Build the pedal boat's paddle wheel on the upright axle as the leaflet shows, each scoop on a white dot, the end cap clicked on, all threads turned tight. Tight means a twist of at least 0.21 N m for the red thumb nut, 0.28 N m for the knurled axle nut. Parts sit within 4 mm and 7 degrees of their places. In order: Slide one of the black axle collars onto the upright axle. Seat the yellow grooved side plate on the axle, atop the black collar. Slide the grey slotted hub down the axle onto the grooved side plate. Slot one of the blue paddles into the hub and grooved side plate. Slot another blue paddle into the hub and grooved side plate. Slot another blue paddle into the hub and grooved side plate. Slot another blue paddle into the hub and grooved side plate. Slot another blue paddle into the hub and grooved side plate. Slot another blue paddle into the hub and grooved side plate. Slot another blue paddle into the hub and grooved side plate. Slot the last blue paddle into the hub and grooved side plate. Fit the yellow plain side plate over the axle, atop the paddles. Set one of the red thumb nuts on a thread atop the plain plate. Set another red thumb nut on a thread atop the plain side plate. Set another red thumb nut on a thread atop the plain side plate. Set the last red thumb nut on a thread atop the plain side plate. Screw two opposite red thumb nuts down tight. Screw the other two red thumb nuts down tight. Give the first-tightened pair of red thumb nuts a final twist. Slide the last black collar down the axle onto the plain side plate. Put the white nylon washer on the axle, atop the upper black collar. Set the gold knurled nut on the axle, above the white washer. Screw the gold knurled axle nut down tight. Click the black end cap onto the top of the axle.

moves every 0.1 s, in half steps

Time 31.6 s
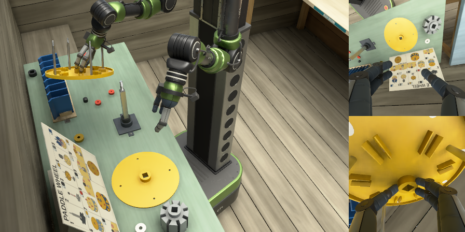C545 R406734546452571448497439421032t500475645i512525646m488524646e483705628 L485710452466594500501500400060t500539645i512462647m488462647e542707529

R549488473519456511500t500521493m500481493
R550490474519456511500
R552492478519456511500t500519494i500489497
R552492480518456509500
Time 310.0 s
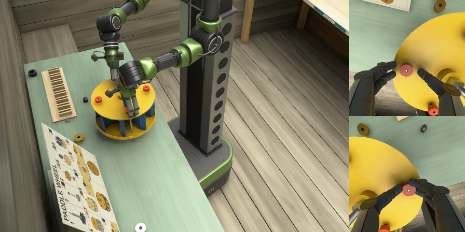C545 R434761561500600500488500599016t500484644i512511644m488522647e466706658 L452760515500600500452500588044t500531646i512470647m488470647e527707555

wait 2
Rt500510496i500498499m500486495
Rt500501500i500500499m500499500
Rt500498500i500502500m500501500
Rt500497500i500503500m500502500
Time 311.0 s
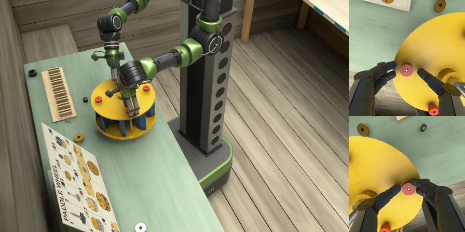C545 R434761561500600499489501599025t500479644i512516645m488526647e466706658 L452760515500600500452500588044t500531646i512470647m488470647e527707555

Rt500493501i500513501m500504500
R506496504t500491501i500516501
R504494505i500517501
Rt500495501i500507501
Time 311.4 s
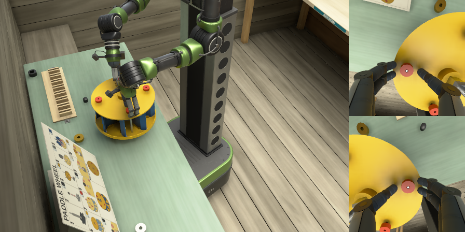C545 R435760561500600500489500599043t500471645i512532646m488530647e466706658 L452760515500600500452500588044t500531646i512470647m488470647e527707555

Ri500500501
R500498500
hold
hold
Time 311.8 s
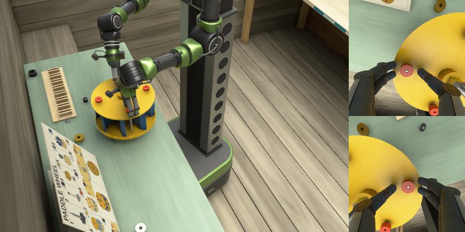C545 R435760561500600500489500599044t500469646i512530647m488530647e466706658 L452760515500600500452500588044t500531646i512470647m488470647e527707555

R488470508501502497500 L503458505500496500500t500499500i500501500
R471442514501504493500 L508422516499490498500t500495499i500503499m500503499
R438418527502506486500 L520418548499466498500t500498500i500502500m500502500
R409410541503506479500 L538446586499440498500i500501500
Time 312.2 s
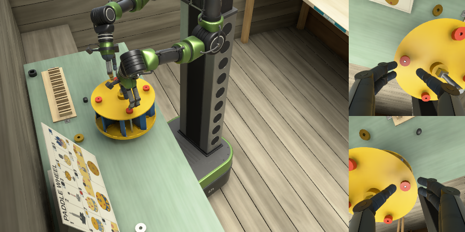C545 R429751563505600500491500600044t500469646i512530647m488530647e467706656 L454750519500600500443501582039t500528645i512472646m488472646e529707556

R389408550503508474500 L554484620499414498500t500501500
R380408554502508472500 L563508638499400498500
R376410556502508471500 L561524635501402502500
R376412556502508471500 L554532616502414504500
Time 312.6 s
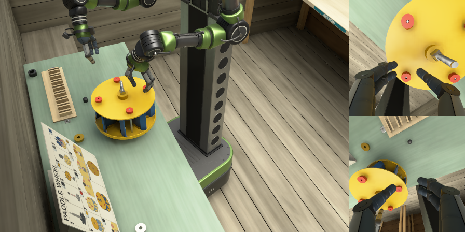C545 R409736572521598500496501600044t500469646i512530647m488530647e461707644 L463751540502600499409502541040t500529645i512472647m488472647e552704569

R382416554502508472500 L536526576500442504500
R394426548502506477500
R427448532503504483500
R460472519
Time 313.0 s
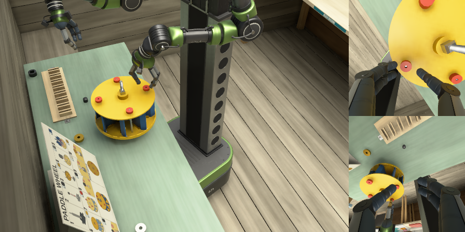C545 R393725579534594500499500600044t500469646i512530647m488530647e446706635 L466754547501600499403501523040t500529645i512472647m488472647e565700569

hold
hold
hold
hold
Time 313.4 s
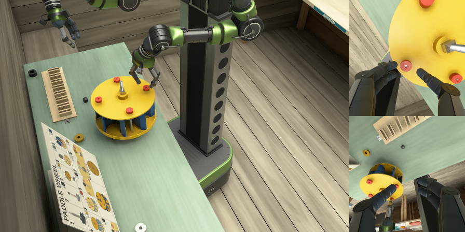C545 R393724579535594500500500600044t500469646i512530647m488530647e443706634 L466754547500600499403501523040t500529645i512472647m488472647e566700569

hold
hold
R500500500 L499500498
hold
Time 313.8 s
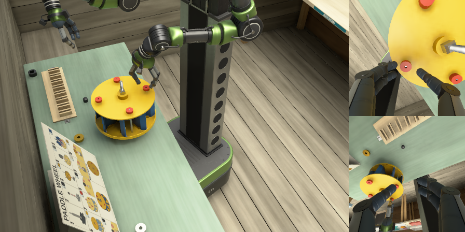C545 R392725579535594501500500600044t500469646i512530647m488530647e443706634 L466754547501600500403501523040t500529645i512472647m488472647e565700569

hold
hold
R518516472499478507500t500501500i500499500m500498500
R534532440497454512500t500505499i500497499m500496499
R550546410495430518500t500501500i500499500m500499500
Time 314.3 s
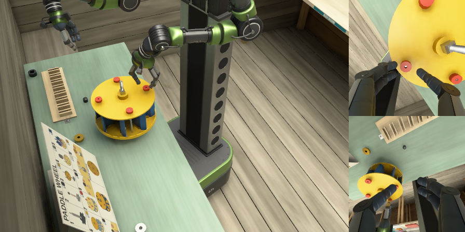C545 R394727576532595503490500599041t500471646i512529647m488529647e443706633 L466754547501600499403501523040t500529645i512472647m488472647e565700569

R560552397494418520500i500499500m500499500
R563554391491412519500t500499500
R565556390489412519500
R565556390485412516500
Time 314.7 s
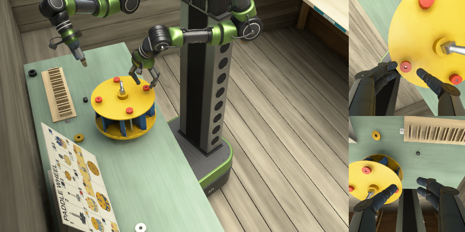C545 R404736558517598512444499583040t500471646i512529647m488528647e443705625 L466754546501600499403501523040t500529645i512472647m488472647e565700569

R565556390483412515500
R563556391480410514500
R563558393479412512500
R559560404479420508500
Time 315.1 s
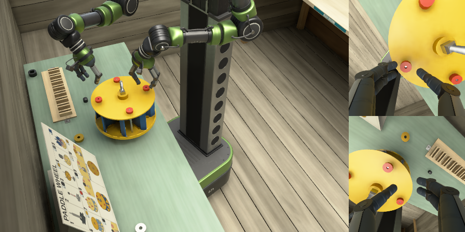C545 R413745542505599509414499551040t500471645i512528647m488528647e442702615 L466754547501600499403501523040t500529645i512472647m488472647e565700569

R552560418482432504500
R535544448487456501500
hold
hold
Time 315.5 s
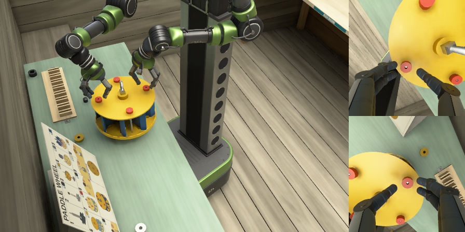C545 R420754529500600501401500516040t500471645i512528647m488528647e442699608 L466754546501600500403501523040t500529645i512472647m488472647e565700569

R501500502498498501500
R501498502
hold
R501504502500496500500t500502500i500499500m500498500 L501506502501490502500t500498500i500502500m500502500
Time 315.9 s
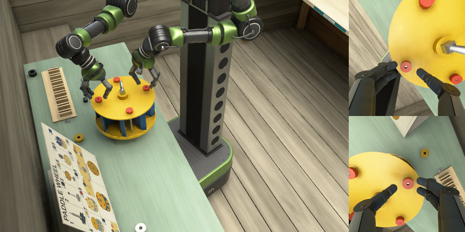C545 R420754528500600500401500515040t500471645i512528647m488528647e442699608 L466754547501600500403501523040t500529645i512472647m488472647e565700569

R500516504500488500500t500506499i500496499m500495499 L501518502501474502500t500494499i500504499m500504499
R499526507500482500500t500502500i500499500m500498500 L504528503501460502500t500498500i500502500m500502500
R499530507500478500500i500499500 L504532503500452500500
R498526505500480500500t500504500i500493500m500495500 L503526501500458500500t500496500i500507500m500507500
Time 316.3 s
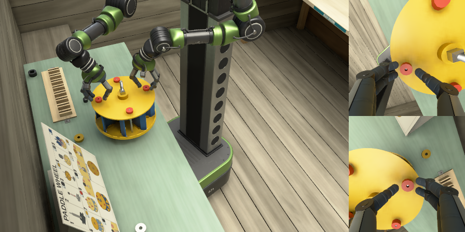C545 R420758529500600500400500507035t500474645i512527646m488525647e442699607 L467758547500600500400500505034t500526645i512474646m488474646e567700568

Rt500504500i500489500 L501516502501472502500t500496500i500510500m500510500
R501506502t500504500m500495500 Lt500496500i500505500m500505500
Rt500504500i500496500m500495500 Lt500496500i500505500m500505500
Rt500504500i500498500m500495500 Lt500496500m500499500
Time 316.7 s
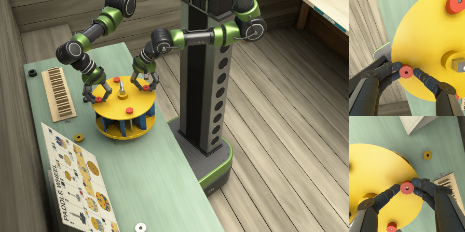C545 R420760529500600500400500501023t500478645i512518647m488520647e441698606 L466760547499600501400499493023t500522645i512482647m488481647e568699567

Rt500501500m500499500 Lt500501500i500501500m500501500
Rt500505498i500494498m500496498 Lt500494498i500504498m500505498
Rt500510496i500491497m500493497 Lt500489496i500508497m500510497
R501500502498520501500i500490497m500492497 L501500502499520498500i500509497
R501500502498556501500t500511496i500490497m500491497 L502502504499552498500t500489496m500509497
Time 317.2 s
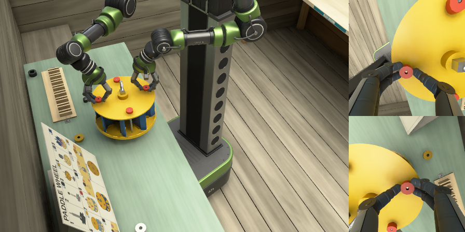C545 R420760529500600500400500502020t500480645i512517646m488518646e441699607 L466760547499600501400499493020t500520645i512483646m488482646e568699567

R499502503498590501500t500511496i500490497 L502502504497586499500m500509497
R499502503500620500500m500490497 L502502504498612501500t500488496i500508497m500510497
R499500503499636498500t500513496i500490497 L502500504501630502500t500486495i500509497m500510497
R499500503497648499500t500514495i500489496m500489497 L502500504503640501500t500485494i500510496m500511496
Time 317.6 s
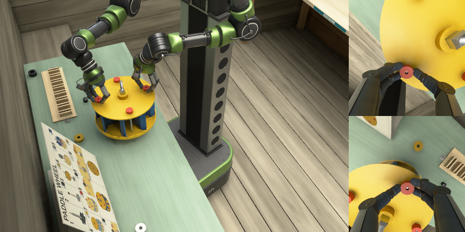C545 R420760529499600501419499559018t500481645i512515646m488517646e446703616 L467760547501600499412501548019t500520645i512484646m488483646e562701570

R501500502498652501500t500515494i500488495m500489496 L502500504503646501500t500484494i500511496m500512496
R501500502498650501500 L502500504503642501500
R503500501496642502500t500514495i500490496m500490496 L504500503503636501500t500486495i500510497m500511497
Rt500506499i500495499m500495499 Lt500494498i500505499m500505499
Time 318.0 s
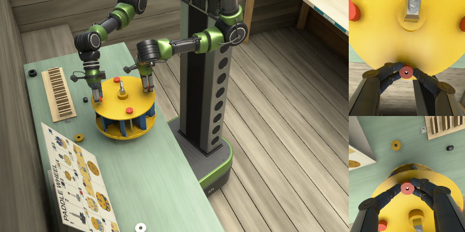C545 R420760529500600502481498598018t500481644i512515646m488517646e452706625 L467760547500600499466501594019t500519645i512484646m488483646e550705567

R504498498496524502500t500499500i500500501m500501500 L503498501502522499500t500501500i500499500m500499500
R503498501498450501500t500498500i500501500m500501500 L501498502502452499500t500502500i500498500m500498500
R503498501500398500500t500497500i500502500m500503500 L501498502500402500500t500503500i500497500m500497500
R503498501500368500500t500496500i500503499m500504500 L501498502500376500500t500503500i500496500m500497500
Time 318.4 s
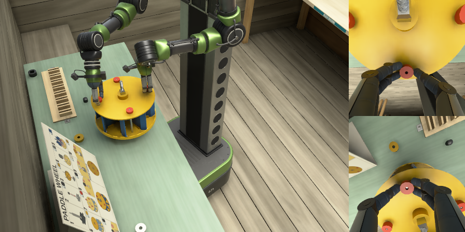C545 R420760529500600501484499599023t500478645i512517647m488519646e452706625 L467760547500600500469500595024t500522645i512482646m488480646e550705567

R502496499498354501500t500495500i500507500m500506500 L500496500500362500500t500503500m500497500
R502496499497352499500t500495500 L500498500500360500500i500496500m500496500
R500498500499356498500t500499500 L500498500500364500500i500496500
R501498502501368497500t500506500i500496500m500496500 L498498501499374503500t500497501i500504500m500505500
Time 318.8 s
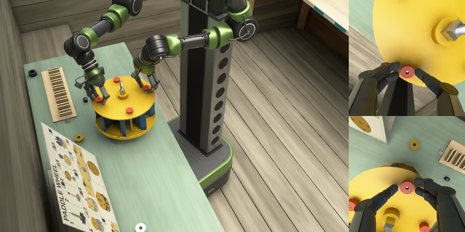C545 R420760529499600500423499563033t500473645i512523646m488524646e446703616 L467760547502600500416501554030t500525645i512478646m488477647e562701570

R501498502501388497500t500510500m500496500 L498498501497394504500i500504500m500505500
R503498501501426497500t500504500m500496500 L496498502498428505500t500496500m500505500
R501500502502482499500t500498500i500496500m500496500 L499498503500482504500t500499500i500499500m500501500
R501500502502538499500m500496500 L499500503499534503500t500495498i500503499m500503499
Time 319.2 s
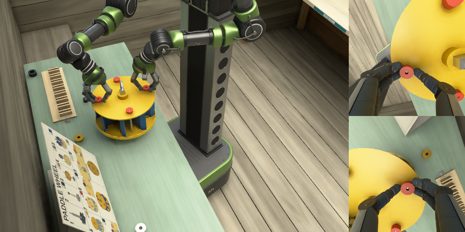C545 R420760529500600500400500510024t500478645i512519646m488520646e442699608 L467761547500600501400500501024t500522646i512481646m488481647e568700567

R500500504500584500500t500502500i500499500m500499500 L502500504498580501500t500489496i500507498m500507498
R500500504500614500500t500510497i500496498m500496498 L500500504499608503500t500483493i500512496m500512496
R502500504500634500500t500516495i500491496m500491496 L500498504501628502500m500510496
R501498502498646501500t500517494i500489496m500488496 L500496504502638504500t500484494i500511496m500510496
